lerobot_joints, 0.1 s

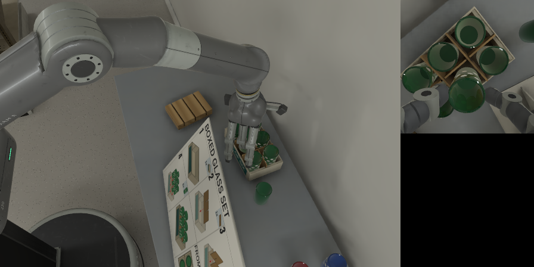R joints -11 62 5 65 -28 58 128, 764 150 134, 10 -7 -99, -53 -85 1, 41, tips 0 -34 175, 30 95 176, 0 31 178, -30 95 176. Torso joints 858. Camera 538 -346 964, 9 53 -84, 98 -18 -2
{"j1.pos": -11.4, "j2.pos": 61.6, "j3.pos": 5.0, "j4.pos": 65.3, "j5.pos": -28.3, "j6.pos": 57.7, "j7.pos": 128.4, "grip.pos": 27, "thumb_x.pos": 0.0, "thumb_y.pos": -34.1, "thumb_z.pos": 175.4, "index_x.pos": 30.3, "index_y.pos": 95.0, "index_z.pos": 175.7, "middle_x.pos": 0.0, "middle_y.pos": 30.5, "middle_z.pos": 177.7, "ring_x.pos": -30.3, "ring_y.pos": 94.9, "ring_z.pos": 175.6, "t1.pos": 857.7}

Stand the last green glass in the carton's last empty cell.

{"j1.pos": -11.6, "j2.pos": 64.0, "j3.pos": 4.6, "j4.pos": 65.0, "j5.pos": -27.6, "j6.pos": 55.0, "j7.pos": 129.6, "grip.pos": 17, "thumb_x.pos": 0.0, "thumb_y.pos": -23.2, "thumb_z.pos": 172.8, "index_x.pos": 30.3, "index_y.pos": 95.0, "index_z.pos": 175.6, "middle_x.pos": 0.0, "middle_y.pos": 13.1, "middle_z.pos": 172.5, "ring_x.pos": -30.3, "ring_y.pos": 94.5, "ring_z.pos": 175.8, "t1.pos": 857.8}
